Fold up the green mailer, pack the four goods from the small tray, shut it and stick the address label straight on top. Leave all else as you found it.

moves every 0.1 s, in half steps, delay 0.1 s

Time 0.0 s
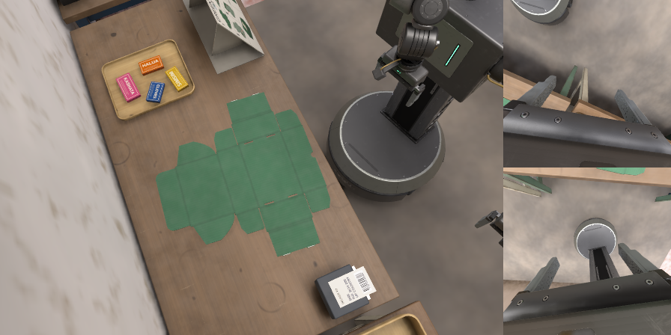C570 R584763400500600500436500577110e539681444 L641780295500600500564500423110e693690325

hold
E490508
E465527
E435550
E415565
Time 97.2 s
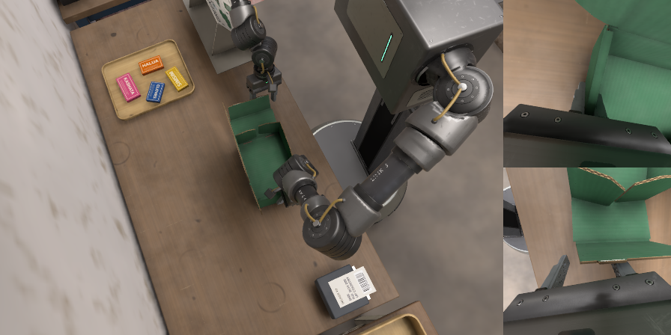C570 R491826427492596472417478449070e469734499 L502831341470595490470501595009e529732293

R476474470518452538500e476482407
R477474469520448534500
R476472466518446532500
R477472464520444528500
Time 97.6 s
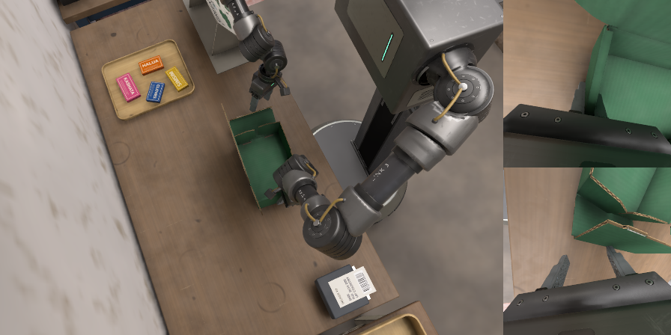C570 R488820423474594478445467423069e464731482 L502831341470595490469501595009e530732294

R477476462524446523500
R476480460525446519500
R477480456528446518500e495462411
R477482452530446517500e499460406
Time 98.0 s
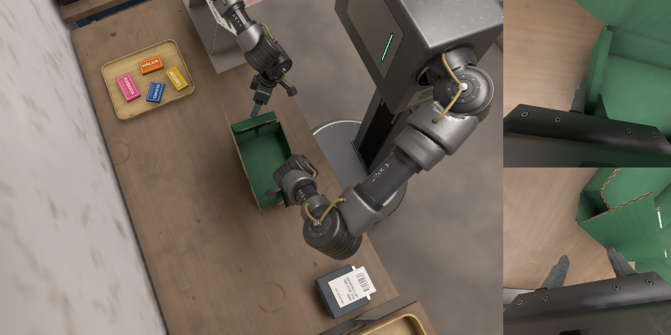C570 R485814417467592480484473405070e461725466 L502831341470595490469501595009e529732294

R481482445529450514500e505456402
R487484440528456512500e512448394
R494488439523470508500e520452395
R501492437517482506500e526470407
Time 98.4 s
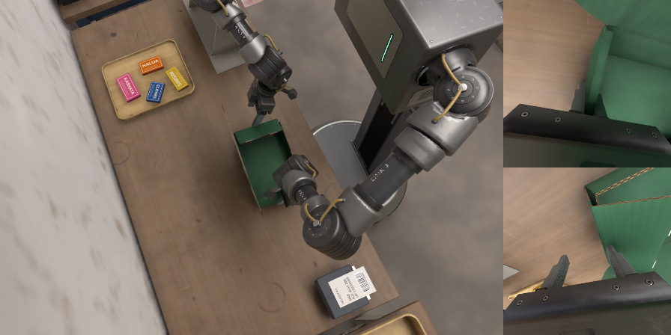C570 R482810407464592484521492403070e462716448 L502831341470595489469501595009e529732294

R509496433509492503500e533474412
R512498436e533478425
R506500458e520486456
hold
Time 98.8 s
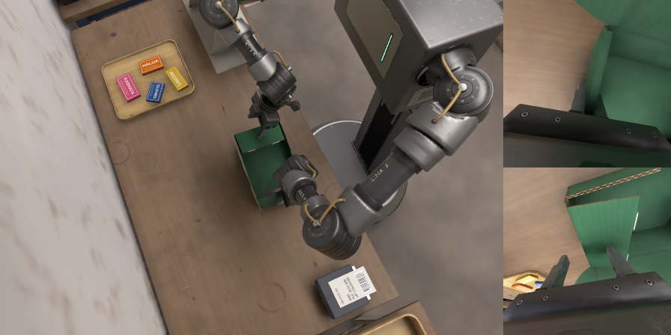C570 R484809395462592489529500404070e468710430 L502831341470595490469501595009e529732294

hold
R496502499
hold
R497504497
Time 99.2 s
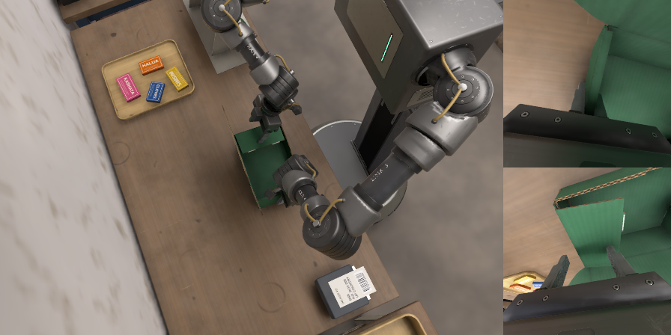C570 R485809393462592488529500404070e469710428 L502831341470595490469501595009e529732294

R493520495500498500500
R490538492500496500500
R491550488
R497552484
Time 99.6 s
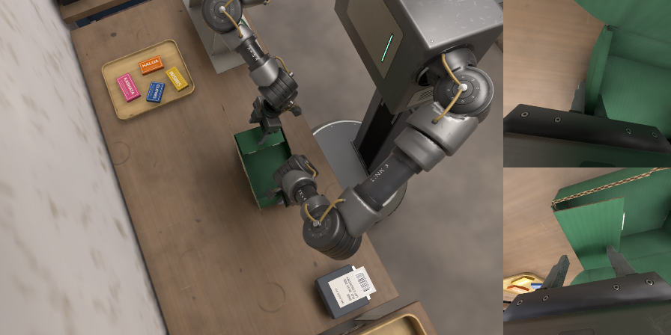C570 R484812392462592488530500405070e469712429 L502831341470595490469501595009e529732294

R499550491e511544506
R495546502500500500486e504550525
R491542514e499544534
R491538518501500498468
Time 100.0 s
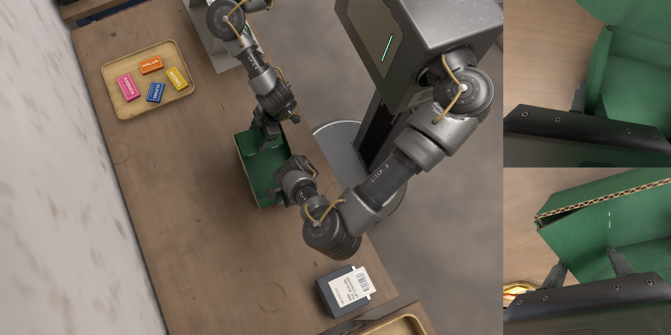C570 R484821391462592488531500405070e471721431 L502831341470595490469501595009e529732294

R491530520
R491522520500500500466e494520528
R490512516504500501500e498518518
R492506512508502503490
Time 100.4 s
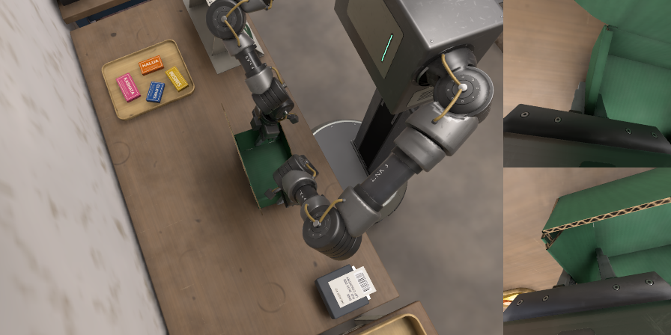C570 R483827395463592488531500405026e470726437 L502831341470595490469501595009e529732294

R493502508508502501490
R494500504
R496500501
R496500501
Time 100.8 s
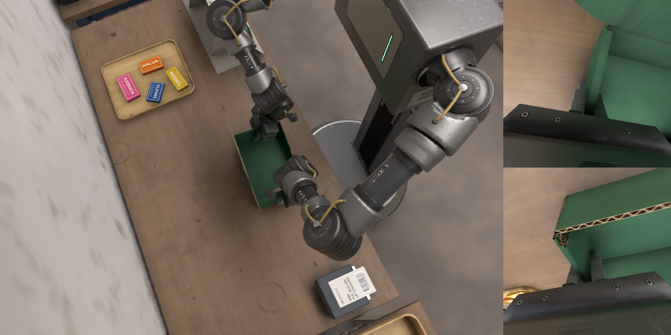C570 R483827397462592490530502405012e470728437 L502831341470595490470500595009e530732293

R496500501504502501497
hold
hold
R496502499502502501496
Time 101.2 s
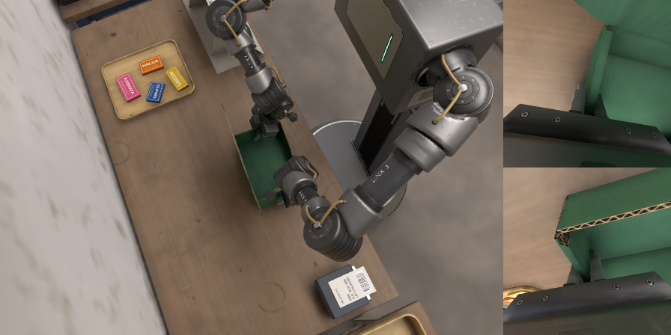C570 R483827397462592490530502405010e470727437 L502831341469595491470500595009e530732293

R496502499502502501508
hold
R496502499500500500500
hold
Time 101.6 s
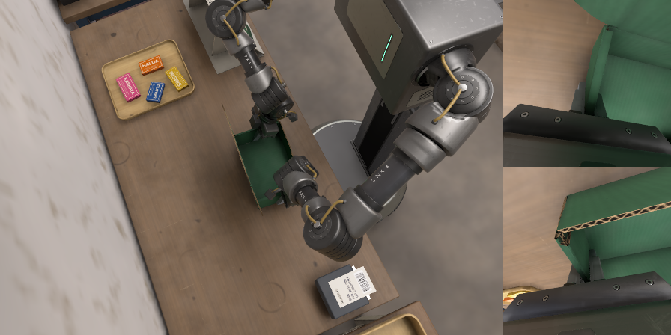C570 R483827397462592490530502405010e470727437 L502831341469595491470500595009e530732293

hold
hold
hold
R496502499
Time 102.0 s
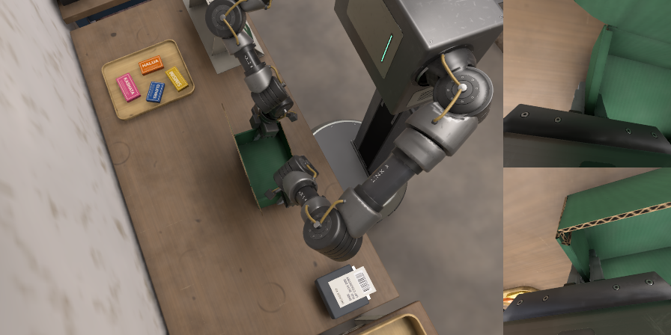C570 R483827397462592489530501405009e470727438 L502831341469595490470500595009e530732293

R496506499
R496512499502500501490
R496518499502500501509
R497520497
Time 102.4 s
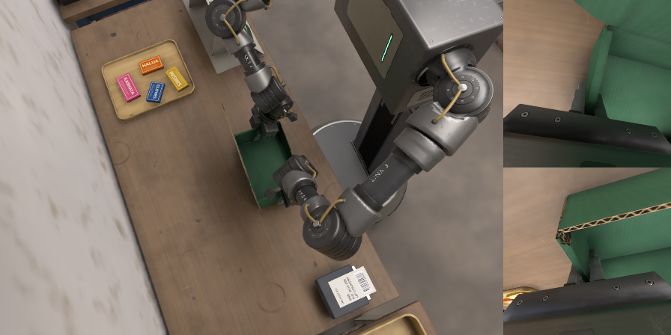C570 R483828397463592489531501405009e470728438 L502831341470595490470501595009e529732294

R497524497
R496522499
R496520499
R496522499
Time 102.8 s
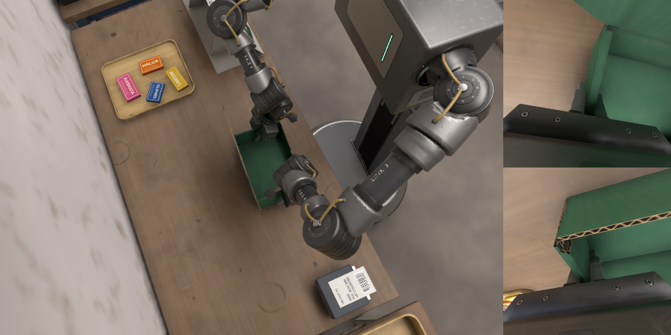C570 R483829397463592489531501405010e470729439 L502831341470595490470501595009e529732294

hold
hold
R495518496
hold
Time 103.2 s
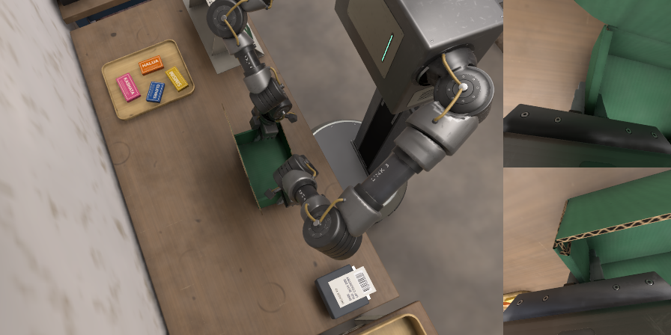C570 R483830397464593490530501405010e470729439 L502831341470595490470501595009e529732294

hold
R495518496
R495522496
R495526496
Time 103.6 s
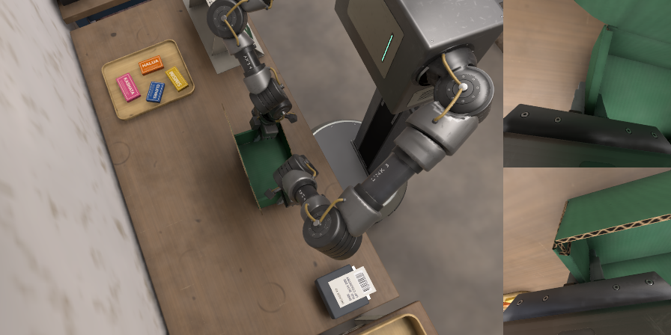C570 R483830397464593490530502405010e470729439 L502831341470595490470501595009e529732294

R495526496
hold
R493526495
R493526495
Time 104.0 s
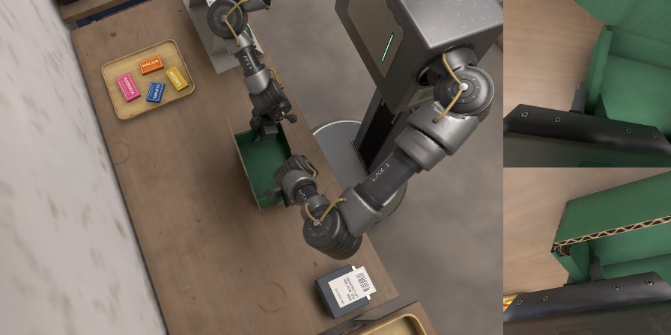C570 R483831397465593491530501405010e470730439 L502831341470595490470501595009e529732294

R493528495
hold
hold
R491526495499500510523 L500524500500502500524
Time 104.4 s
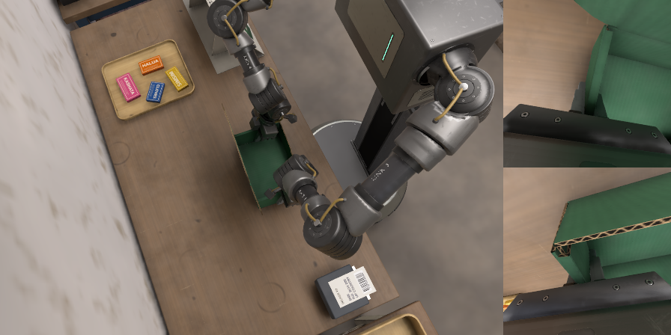C570 R483831397466594491530501405010e470730439 L502831341470595490470501595009e529732294

hold
hold
hold
R491524497
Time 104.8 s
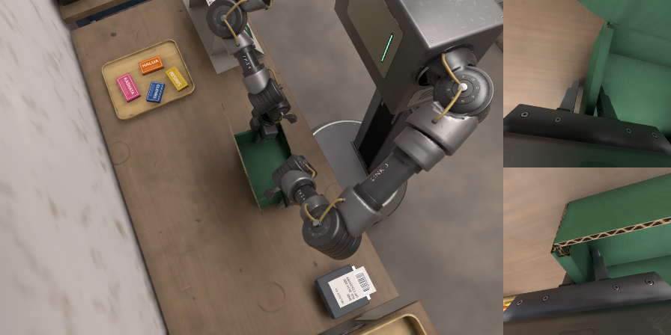C570 R483831397467594491530501405027e470730439 L502832342472596491470501595033e529732294

hold
R491522497 L494516498
R491490497498500512500 L492484497495500513500
R490450499496500511500 L488442498493500521500
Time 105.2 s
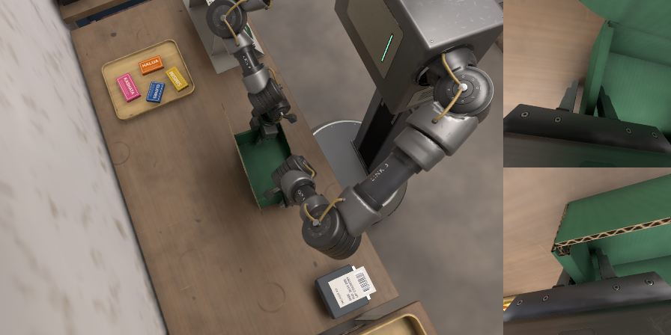C570 R483831397467594491531501405033e470729440 L502832342473596491470501596033e529732294

R491410497 L488404498493498521500
R498394499496502505527e484428479 L495390502496498511528e470440502
R504410501497514501500e490420467 L501408503501486504500e457438512
R503436503496532494500e498420459 L502436501507468498500e452434528
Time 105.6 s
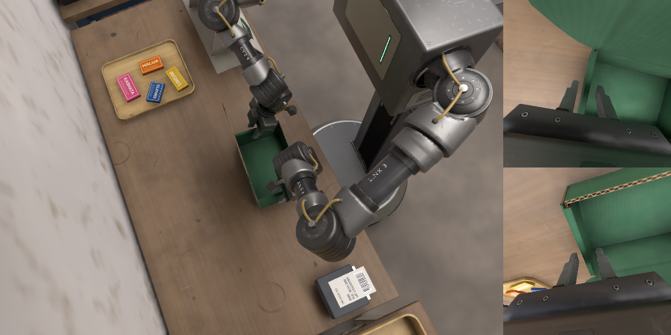C570 R482814397464593488530500404033e467721438 L501814341464592488469500595037e526724293

R503466503494552487500e502440465 L503468497513446494500e456446533
R503488503493568483500e501470485 L503490497516432491500e461452533
R504502506492578480500e499496502 L506502500517422487500e475474523
R506506506490580480500e497488503 L508502503519422488500
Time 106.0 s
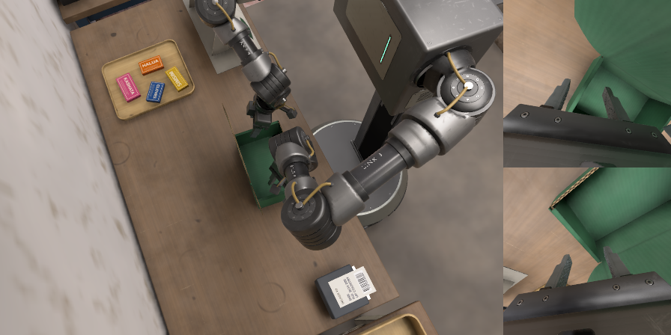C570 R483808397468595496498495400060e466709433 L501808341471595485441494580061e518713298

R509506505490580480500 L508504503519420490500
R508504501490580480500 L508504501519420490500
R511504500490580480500 L508506501520420490500e512502483
R506504500490578480500 L508504503520422490500
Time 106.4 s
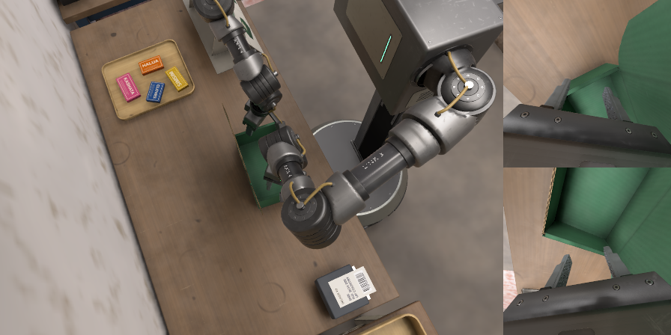C570 R485809398484599504438493422060e465708435 L503809342488599487404493529061e518713298

R508506501490578480500 L506504506520422490500
R508506501490576481500 L506504506519424490500
R506502500492554487500e492516533 L505504504513446492500
L504502501508476496500
